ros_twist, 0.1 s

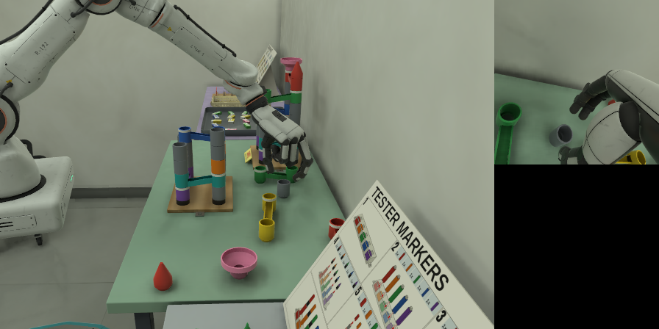R 765 32 85, -1 0 -100, 72 -69 0, 63, tips 21 24 176, 34 109 178, 9 109 178, -14 57 94, -30 55 84. Base. Camera 359 -988 556, 26 89 -38, 96 -28 0

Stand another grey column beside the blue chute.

twist: {linear: {x: 0.000, y: 0.000, z: 0.000}, angular: {x: 0.00, y: 0.00, z: 0.00}}
gripper: {position: 0.063}
thumb: {thumb_x: 0.000, thumb_y: 0.000, thumb_z: 0.000}
index: {index_x: 0.000, index_y: 0.000, index_z: 0.000}
middle: {middle_x: 0.000, middle_y: 0.000, middle_z: 0.000}
ring: {ring_x: 0.000, ring_y: 0.000, ring_z: 0.000}
little: {little_x: 0.000, little_y: 0.000, little_z: 0.000}
cmd_vel: {linear: {x: 0.000, y: 0.000}, angular: {z: 0.00}}
